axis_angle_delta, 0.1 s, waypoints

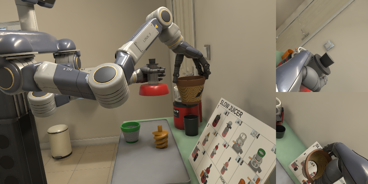R 619 -44 372, -1 0 -100, 93 36 -1, 96, tips 15 -12 123, 21 104 124, 4 104 125, -13 100 122, -28 100 104. L 536 176 387, 99 -17 0, -17 -98 -4, 5, tips 14 -28 121, 18 -51 123, 4 -45 121, -12 -50 122, -30 -52 107. Base. Camera 476 -851 502, -6 98 -20, 99 4 -10

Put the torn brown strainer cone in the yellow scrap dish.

right position: 0.3 -3.2 -1.0; rotation: 0.36 -0.57 0.74 0.4; gripper: 8.6; thumb: 0.0 3.2 0.4; index: -0.1 -1.6 0.3; middle: 0.0 -1.2 0.1; ring: 0.1 -0.3 0.1; little: 0.0 0.0 0.0
left position: 0.0 0.1 0.0; rotation: -0.21 -0.07 0.98 0.6; gripper: 0.0; thumb: -0.2 -2.2 -0.6; index: 0.1 1.4 -0.6; middle: 0.0 0.0 0.0; little: 0.3 0.4 -0.1
base: 0.0 -0.1 0.0
